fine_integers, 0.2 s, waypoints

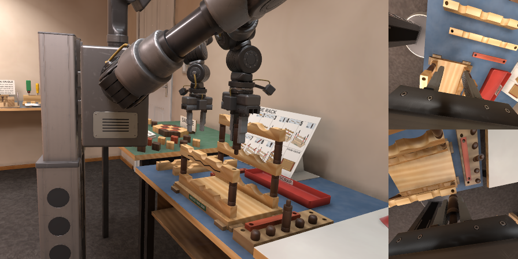R 368 -255 261, 0 0 -100, 27 -96 0, 22. L 344 112 216, 0 1 -100, 96 27 0, 44. Base. Camera 44 -1050 439, 24 95 -19, 97 -24 5
36829,-25510,26066,-31095,-4355,-18,2201,34392,11189,21559,-18899,-25058,-104,4375,0,0,0

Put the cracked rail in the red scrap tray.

40744,-30577,27066,-31061,-4386,59,44,30825,735,21559,-18920,-25064,-34,4375,1,1,1
